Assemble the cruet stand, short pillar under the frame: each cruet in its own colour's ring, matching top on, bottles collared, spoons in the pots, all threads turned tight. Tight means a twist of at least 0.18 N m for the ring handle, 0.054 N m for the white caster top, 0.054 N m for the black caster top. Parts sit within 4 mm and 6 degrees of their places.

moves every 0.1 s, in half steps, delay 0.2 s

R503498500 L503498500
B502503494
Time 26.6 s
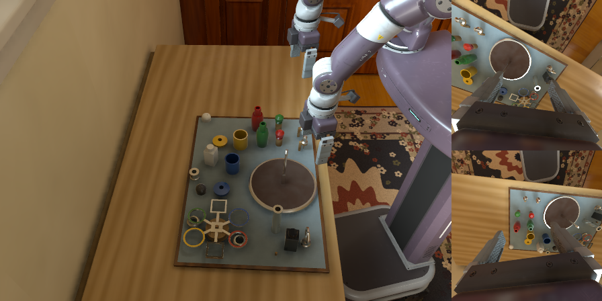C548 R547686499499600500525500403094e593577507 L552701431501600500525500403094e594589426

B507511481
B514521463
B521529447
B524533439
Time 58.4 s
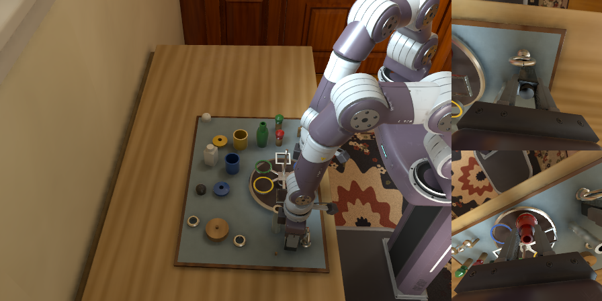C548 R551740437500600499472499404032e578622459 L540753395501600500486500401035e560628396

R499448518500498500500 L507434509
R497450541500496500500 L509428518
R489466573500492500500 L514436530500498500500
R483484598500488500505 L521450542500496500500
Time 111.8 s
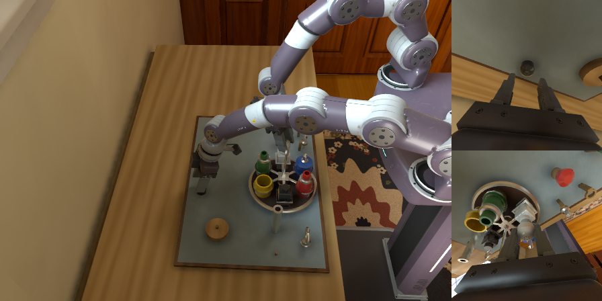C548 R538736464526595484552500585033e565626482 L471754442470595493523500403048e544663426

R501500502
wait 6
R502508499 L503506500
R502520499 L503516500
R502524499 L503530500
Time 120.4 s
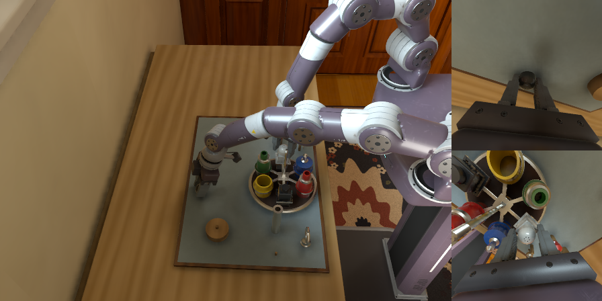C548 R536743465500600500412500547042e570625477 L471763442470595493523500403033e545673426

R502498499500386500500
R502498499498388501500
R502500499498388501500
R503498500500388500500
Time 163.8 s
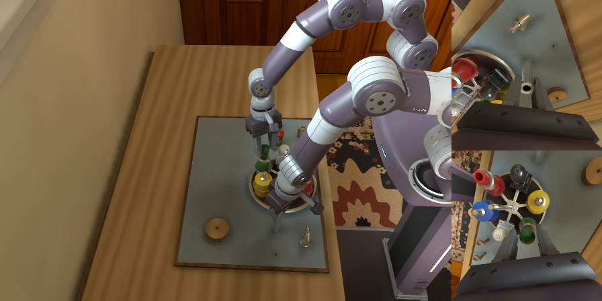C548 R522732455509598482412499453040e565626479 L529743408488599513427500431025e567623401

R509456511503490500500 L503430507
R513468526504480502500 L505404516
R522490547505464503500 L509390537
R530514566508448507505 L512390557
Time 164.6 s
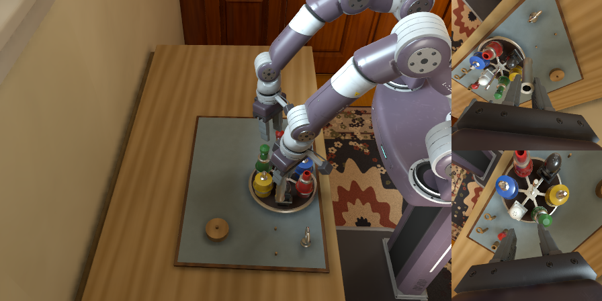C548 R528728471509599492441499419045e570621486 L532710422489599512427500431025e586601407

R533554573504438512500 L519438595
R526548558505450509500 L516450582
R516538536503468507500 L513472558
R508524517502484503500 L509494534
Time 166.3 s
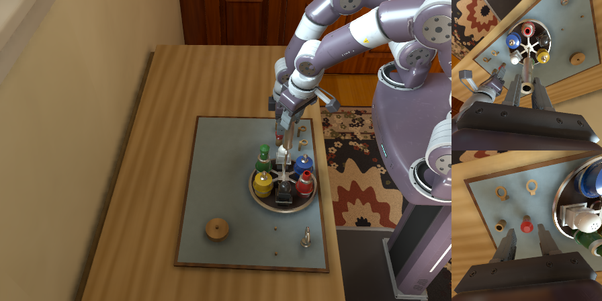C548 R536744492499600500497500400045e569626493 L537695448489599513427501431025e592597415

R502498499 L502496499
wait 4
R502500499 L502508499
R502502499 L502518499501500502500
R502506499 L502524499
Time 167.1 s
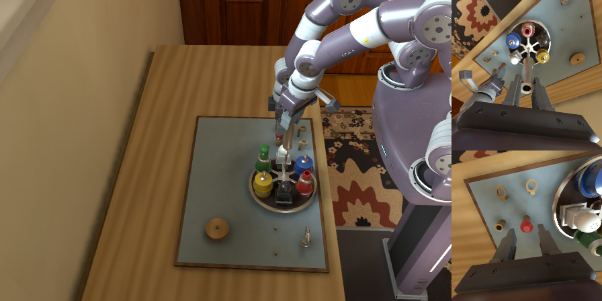C548 R536744492499600500497500400045e569626493 L537695448489599513427501431025e592597415

R503510500 L502528499
R503512500 L503546500
R502516499 L503566500
R502520499 L502586499
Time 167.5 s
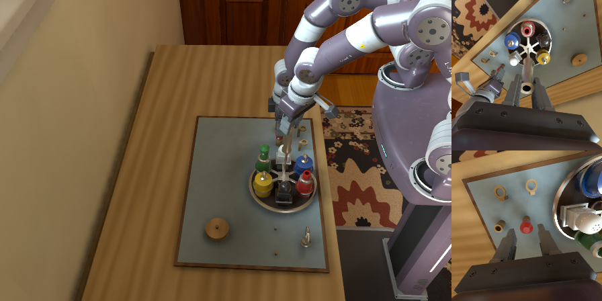C548 R536746492500600500497500400045e568628493 L537702448488598513428501431025e588600416

R500520500 L503596498
R500518500 L503582498
R503516500 L503560498
R503514500 L504540499
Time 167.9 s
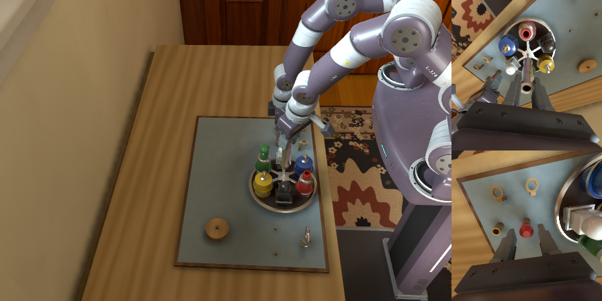C548 R535751492500600500497500400045e566631493 L537721448489598513427501431025e579609422

R502510499 L504530499
R502506499 L502516499
R502504499 L502506499
hold
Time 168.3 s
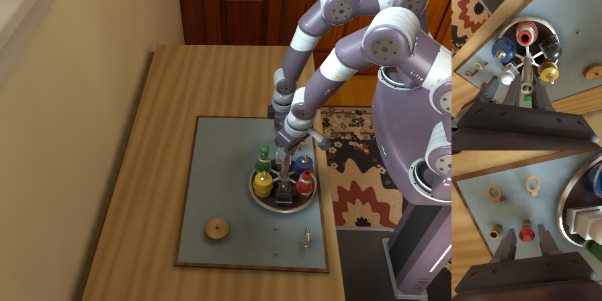C548 R535754492499600500497500400045e565633493 L537730448488598513427501431025e575613423

hold
hold
R502498499500500500470 L502500499500500500512
hold
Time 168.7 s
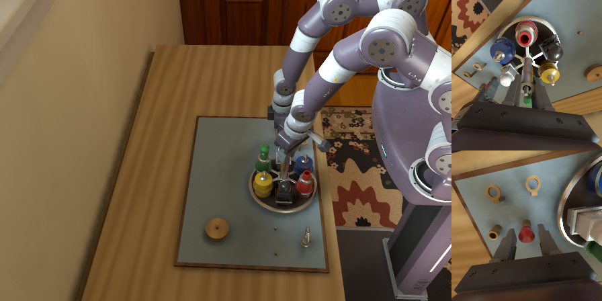C548 R535754492499600500497500400045e565634493 L537730448488598513427500431025e575614423

hold
hold
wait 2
R503492500 L503482500
R502486499 L503466498
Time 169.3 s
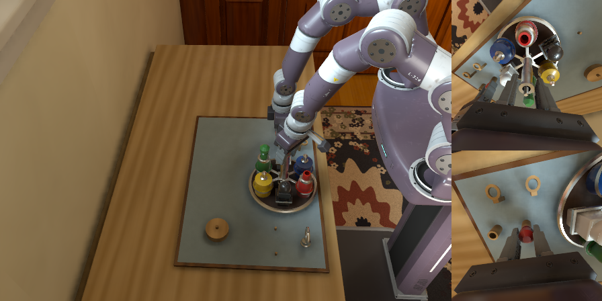C548 R535754492500600500497500400028e565634493 L537730448488598513427500431037e575614423

R502474499 L503450498
R503462498 L503442498
R510438490e533456494 L506456485500506500500
R517420476e548444487 L509480470500514500500
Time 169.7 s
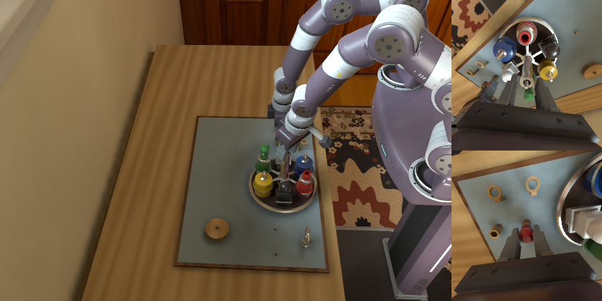C548 R535751492499600500497500400028e567630493 L537723447488598513427500431037e580608421

R534422453 L515502445501524502500
R549436430 L521518424501534502491
R555452412 L526530408501540502500
R554464404 L528536401501544502500
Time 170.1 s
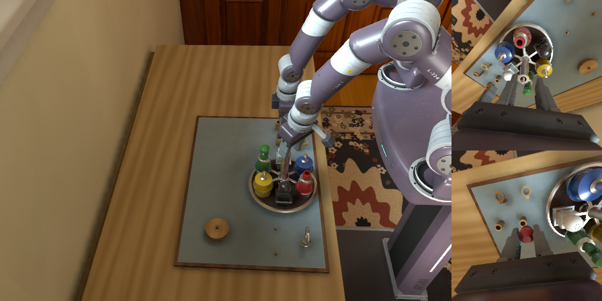C548 R540736485499600500497500400028e579618488 L539720439489598515419500441034e582606414

R543470397 L529540398501546502500
R532472393 L528542401501546502500
R517472389 L528546404501544502500
R504474389 L528550406500542500500
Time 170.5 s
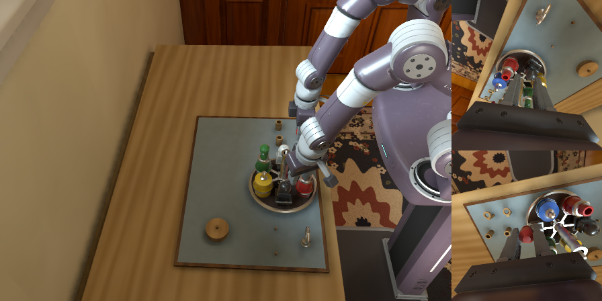C548 R550728465499600501497501400028e587613478 L545727419494598521405501470028e582612402

R498482402 L523554423498534501500
R498490417 L518552442498526501500
R498502443 L513542464498518501500
R499510470 L508528484
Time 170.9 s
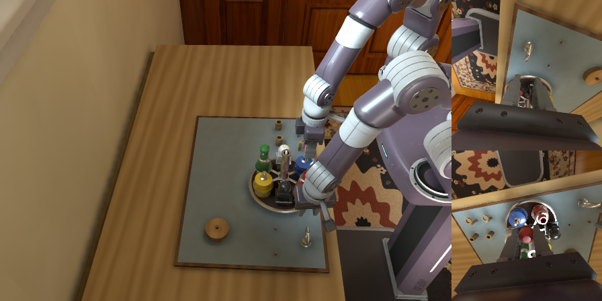C548 R551724443499600501497501400028e588613468 L550738401500597523400500497028e579620392

R501512489 L505514496
R502508499
hold
hold
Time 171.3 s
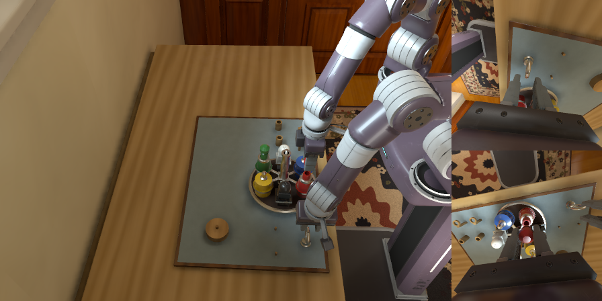C548 R551726437500600500497500400028e586616466 L551743398501597523400500503028e577624390

hold
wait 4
R502500503 L501498504
hold
R502498503
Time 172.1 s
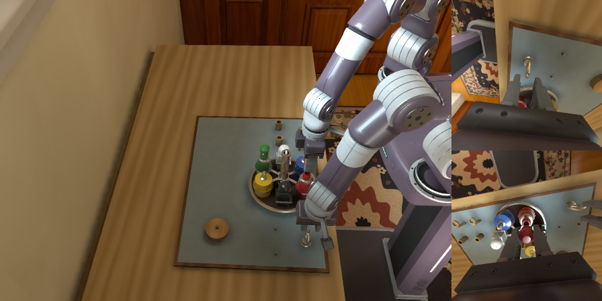C548 R551726437500600500497500400028e586616466 L551743398501597523400500503028e577624391

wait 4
L501498502
hold
hold
R504508502 L501504502
R504518502 L501512502
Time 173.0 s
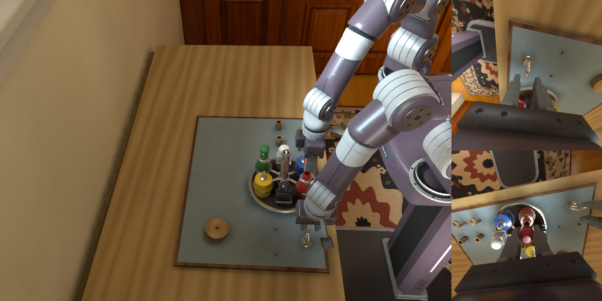C548 R551726437500600500497500400028e586616466 L551743398501597523400500503028e577624391

R503520500498500501500 L501524502
R501518502 L501534502
R501520502 L501538502500500500500
R501520502 L503538500
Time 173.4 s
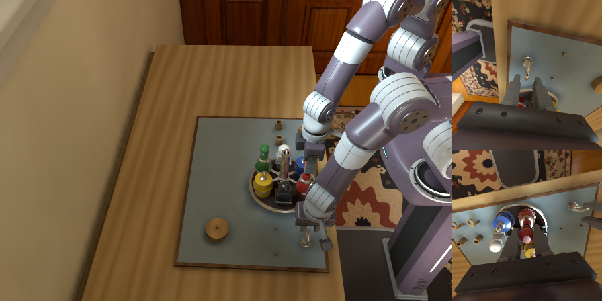C548 R551730437499600499497499400028e585618465 L550747398501597523400500503028e575628390

R501514502 L503528500
L501516502
R504500502 L501508502
hold
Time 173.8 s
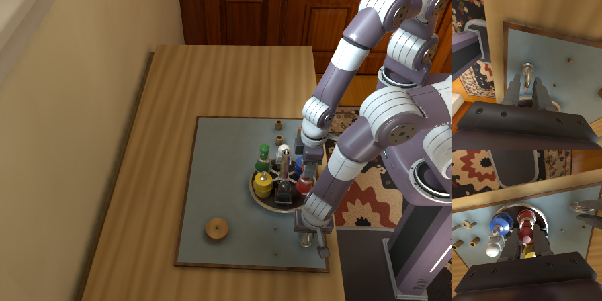C548 R551733437499600499497499400028e583620464 L550755398501597523400501503028e573634390

hold
R501498502500500500512 L501496502500500500472
hold
hold
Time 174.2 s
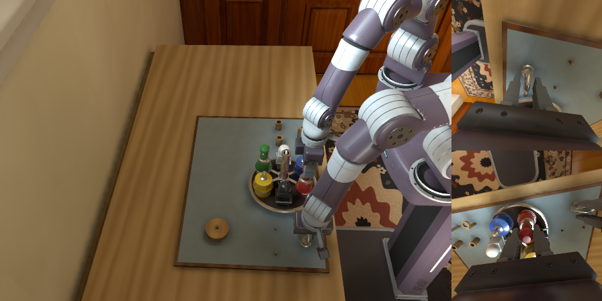C548 R551734437499600499497499400028e583620464 L550755398501597523400500503027e573634390

hold
hold
hold
R502492503 L501494502
R502482503 L501488502
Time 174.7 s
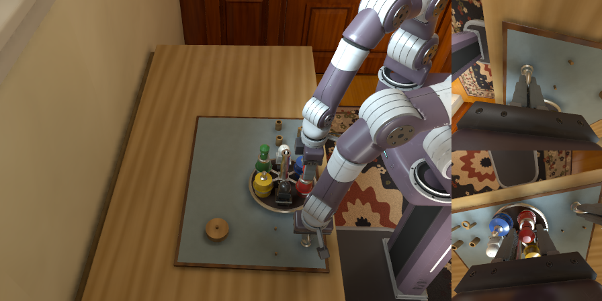C548 R551733437499600499497499400040e583620464 L550755398501597523400500503009e573634390

R503466500 L503476500
R502454503 L502462503
R498450520 L497442518500498500500
R490452542 L492424537500494500500
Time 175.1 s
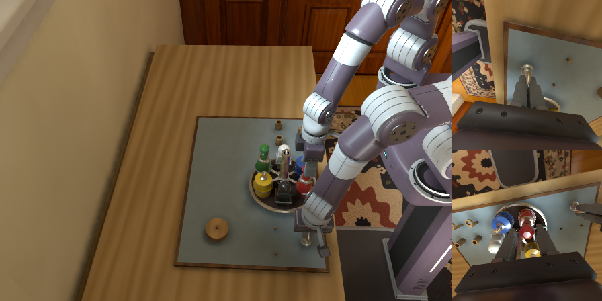C548 R551727437499600499497499400040e586616466 L550751398501597523400500503009e574630390

R479468573 L487416561500492500500
R470486601 L483416578500490500500
R463502614 L480418587502488499500
R455510613 L480422590503486500500
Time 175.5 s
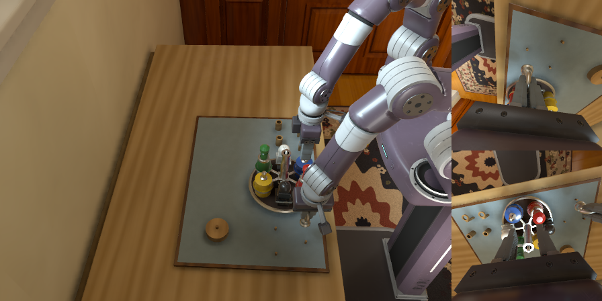C548 R547721451499600499497499400040e587611475 L548734409499598522400500497009e580617398

R442512610503500500500 L478426591503486500500
R431512603 L478428591503488500500
R420514592 L477428593502488499500
R414516584 L478430591502486499500
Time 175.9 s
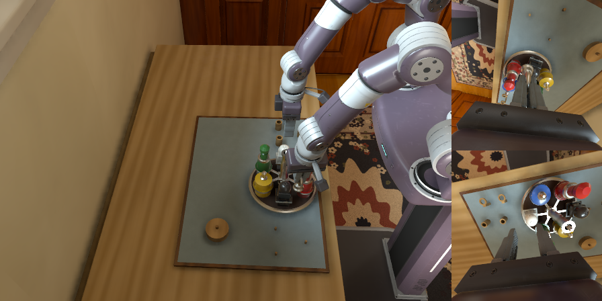C548 R534723474500600499497499400040e579613485 L543719428497597522401500487009e585607407

R419518572 L481442582503488500500
R431520561 L484456569503490500500
R454522539 L489476547
R475520523 L494492528501496502500
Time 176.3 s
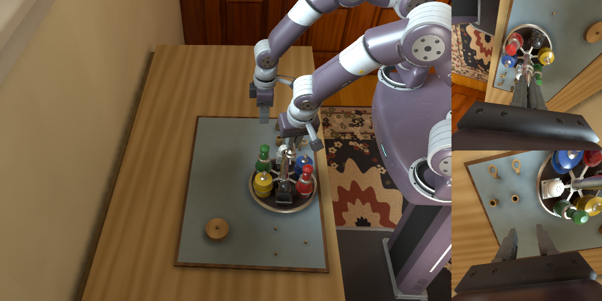C548 R518727489500600499497499400040e568621492 L538707444495597522402500478009e588603413

R491512507 L497502512
R498504501 L502504503
L503502500
L502500499
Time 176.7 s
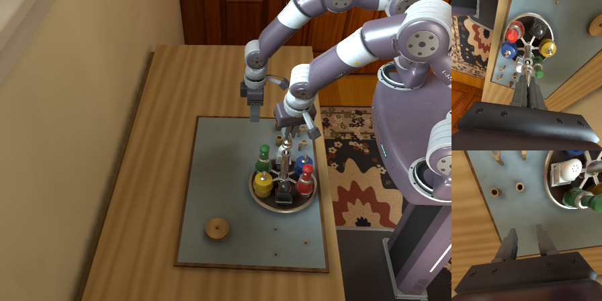C548 R514730492500600500497500400040e565624493 L537707448494597522403499477009e587604415

hold
hold
R502498499
hold
hold
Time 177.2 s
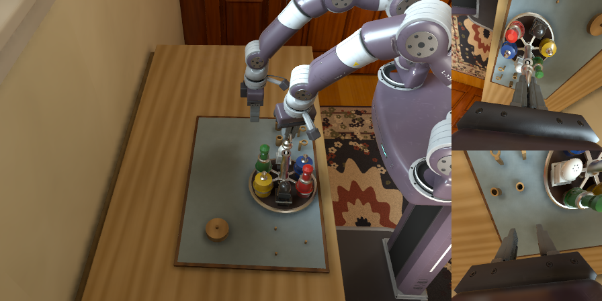C548 R514730492499600500497500400040e565624493 L537707448494597522403499477009e587604415

hold
hold
R500498497 L503498498
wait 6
L502510499
L503520498
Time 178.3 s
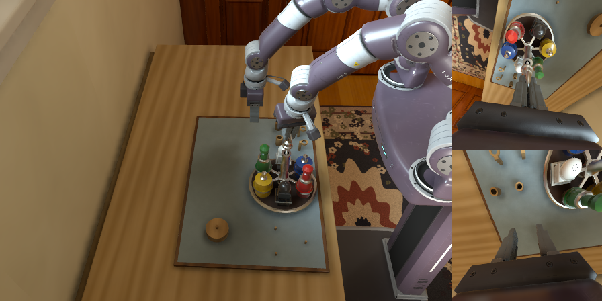C548 R514730492499600500497500400040e564624493 L537707448494597522403499477009e587604415

L503526498
L502524499
L502516499
R502498499 L502510499500500500500
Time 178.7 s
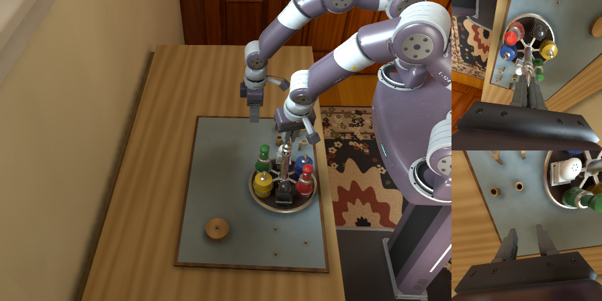C548 R514730492499600500497500400040e564624493 L537712448494597522403499477009e585606415

hold
L501498502
hold
hold
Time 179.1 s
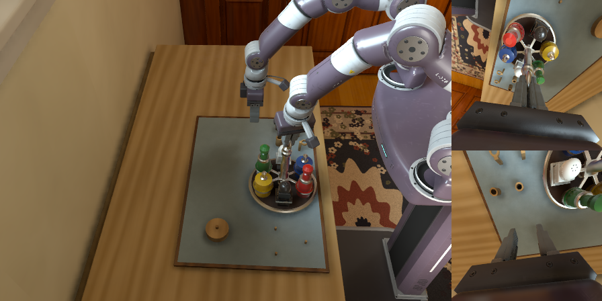C548 R514730492499600500497500400040e564624493 L537714448494597522403500477009e584607416

R503498500 L501498502500516500500
L501498502500536500500
L503498500500560500500
L504498502500578500500
L504498502500586500500
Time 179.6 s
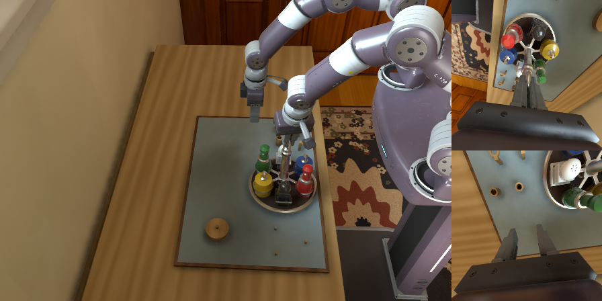C548 R514730492499600500497500400040e565624493 L537714448499597523400500494009e582608416

L504498502501580502500
L504498502501562502500
L504500502501542502540
L504500502501520502540
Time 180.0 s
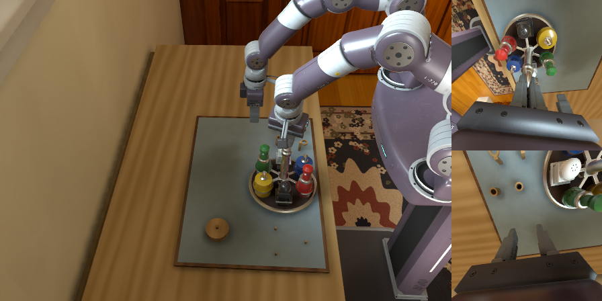C548 R514730492499600500497500400040e565624493 L538714448512597520414500550009e578611417

L503500500500506500538
hold
L506498501498500501500
L527502504492500506500
